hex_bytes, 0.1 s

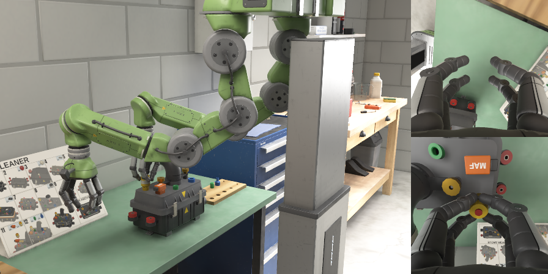R -206 506 1553, -2 100 1, -53 0 -85, 0, tips 19 -10 146, 18 7 144, -18 12 146, -18 -12 146. L -350 502 1265, 0 100 0, -96 0 28, 32, tips 18 24 146, 18 -24 147, -18 -24 147, -18 24 147. Base. Camera 1480, 0 23 97, 100 -1 0

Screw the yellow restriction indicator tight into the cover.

800800800806807841F7F8008008008008008008008008008007F280E800800800800800800BE9800800800800800800800800800800800800800800800
